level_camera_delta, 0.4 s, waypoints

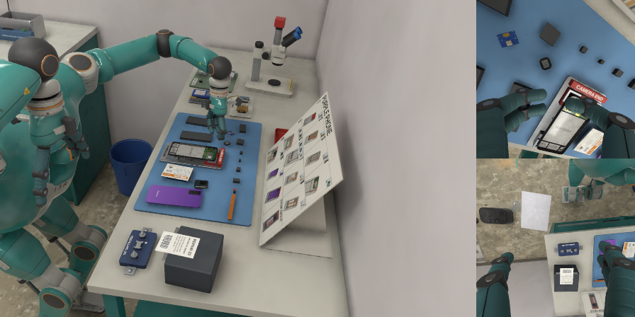R -301 506 579, 0 100 0, 15 0 99, 126, tips 0 -75 146, 12 74 147, -12 74 147. L -7 725 1070, 2 99 -12, 34 -12 -93, 24, tips 0 21 129, 12 -20 130, -12 -20 130. Base. Camera 782, 5 60 79, 100 -9 0

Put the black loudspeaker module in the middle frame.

R500500500 L522505520509469504496t500498501i500501500m500502500
